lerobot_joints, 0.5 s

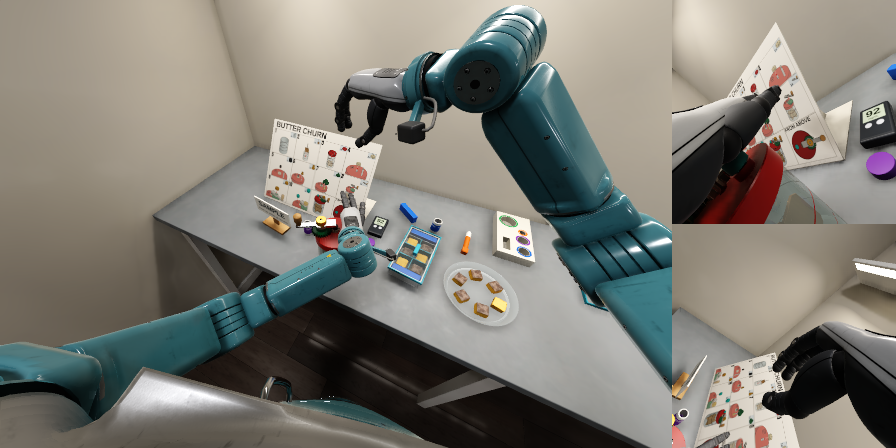R joints 75 13 -47 102 52 -72 17, 508 65 422, 33 31 -89, 51 74 44, 26, tips 16 26 125, 24 67 125, 7 67 125. L joints 33 5 -53 87 -35 -78 72, 561 67 103, 45 14 -88, -84 -27 -47, 30, tips 55 -104 74, 27 -143 97, 4 -153 102. Torso joints 428. Base. Head 12 47. Camera 111 16 605, 67 14 -73, 20 -98 0
{"right_j1.pos": 75.2, "right_j2.pos": 12.8, "right_j3.pos": -47.3, "right_j4.pos": 101.9, "right_j5.pos": 51.6, "right_j6.pos": -71.5, "right_j7.pos": 16.5, "right_grip.pos": 28, "right_thumb_x.pos": 15.7, "right_thumb_y.pos": 25.9, "right_thumb_z.pos": 124.6, "right_index_x.pos": 23.7, "right_index_y.pos": 67.4, "right_index_z.pos": 125.5, "right_middle_x.pos": 6.6, "right_middle_y.pos": 67.3, "right_middle_z.pos": 125.0, "left_j1.pos": 33.1, "left_j2.pos": 4.6, "left_j3.pos": -53.0, "left_j4.pos": 86.7, "left_j5.pos": -34.6, "left_j6.pos": -78.3, "left_j7.pos": 71.6, "left_grip.pos": 31, "left_thumb_x.pos": 55.2, "left_thumb_y.pos": -103.8, "left_thumb_z.pos": 74.2, "left_index_x.pos": 26.7, "left_index_y.pos": -143.3, "left_index_z.pos": 97.1, "left_middle_x.pos": 3.9, "left_middle_y.pos": -153.4, "left_middle_z.pos": 101.7, "t1.pos": 428.2, "forward.pos": 0.0, "left.pos": 0.0, "turn_left.pos": 0.0, "pan.pos": 11.5, "tilt.pos": 47.0}

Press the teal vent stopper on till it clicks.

{"right_j1.pos": 75.2, "right_j2.pos": 12.7, "right_j3.pos": -47.3, "right_j4.pos": 101.4, "right_j5.pos": 51.7, "right_j6.pos": -71.3, "right_j7.pos": 16.2, "right_grip.pos": 27, "right_thumb_x.pos": 15.5, "right_thumb_y.pos": 26.1, "right_thumb_z.pos": 124.6, "right_index_x.pos": 23.5, "right_index_y.pos": 66.9, "right_index_z.pos": 125.3, "right_middle_x.pos": 6.6, "right_middle_y.pos": 67.5, "right_middle_z.pos": 124.9, "left_j1.pos": 31.9, "left_j2.pos": 3.9, "left_j3.pos": -53.3, "left_j4.pos": 81.6, "left_j5.pos": -36.5, "left_j6.pos": -74.7, "left_j7.pos": 75.4, "left_grip.pos": 31, "left_thumb_x.pos": 55.3, "left_thumb_y.pos": -103.7, "left_thumb_z.pos": 74.2, "left_index_x.pos": 26.8, "left_index_y.pos": -143.4, "left_index_z.pos": 96.8, "left_middle_x.pos": 3.9, "left_middle_y.pos": -153.6, "left_middle_z.pos": 101.5, "t1.pos": 428.1, "forward.pos": 0.0, "left.pos": 0.2, "turn_left.pos": 0.0, "pan.pos": 11.4, "tilt.pos": 47.0}
